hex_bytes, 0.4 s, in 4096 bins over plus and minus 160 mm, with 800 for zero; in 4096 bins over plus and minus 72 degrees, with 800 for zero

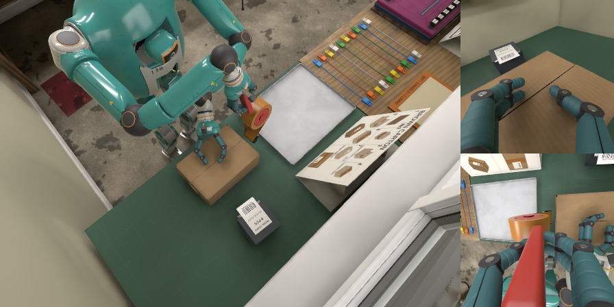R 33 791 501, 26 96 5, -70 22 -68, 17, tips 0 -17 145, 12 16 146, -12 17 146. L -88 974 373, 15 48 -86, -98 17 -7, 39, tips 0 28 145, 12 -28 146, -12 -27 146. Base. Camera 1096, -2 93 38, 100 2 0

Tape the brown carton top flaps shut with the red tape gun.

7E67959DF65A78C80FFD6800800800800800800800800800800800800800800800A728008008008008008008007F380B800800800
